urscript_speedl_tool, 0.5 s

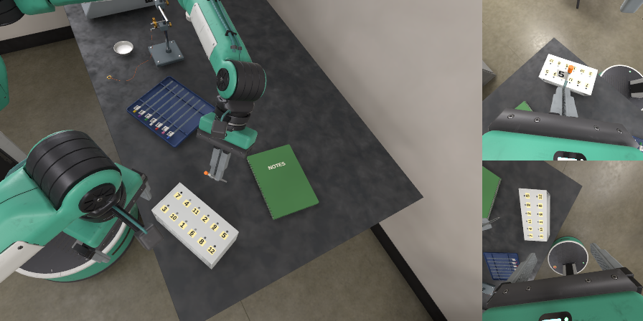R -150 511 133, 0 100 0, -42 0 -91, 110. L 4 584 269, -18 84 -52, -88 10 47, 4. Camera 807, 9 88 46, 100 -10 0

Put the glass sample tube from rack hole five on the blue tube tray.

speedl(in_tool([0.000, 0.000, 0.000, 0.00, 0.00, 0.00]), a=5) # right
rq_move(0) # right
speedl(in_tool([-0.168, 0.179, 0.008, 0.19, -0.90, 0.13]), a=5) # left
rq_move(255) # left
